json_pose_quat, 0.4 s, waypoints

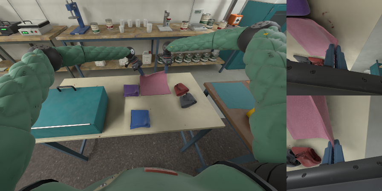R 895 -280 83, -23 -2 -97, 97 5 -23, 3. L 882 -64 83, -18 -48 -86, 96 -28 -5, 4. Base. Head -5 48. Camera 139 -8 628, 66 -6 -75, -9 -100 0
{"right": {"position": [0.895, -0.280, 0.083], "rotation": [0.080, -0.683, -0.721, 0.087], "gripper": 0.003}, "left": {"position": [0.882, -0.064, 0.083], "rotation": [0.140, 0.768, 0.583, -0.224], "gripper": 0.004}, "base": [0.000, 0.000, 0.000], "head": [-0.086, 0.838]}

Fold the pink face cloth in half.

{"right": {"position": [0.898, -0.280, 0.083], "rotation": [0.084, -0.682, -0.721, 0.089], "gripper": 0.000}, "left": {"position": [0.885, -0.064, 0.083], "rotation": [0.139, 0.769, 0.583, -0.223], "gripper": 0.000}}
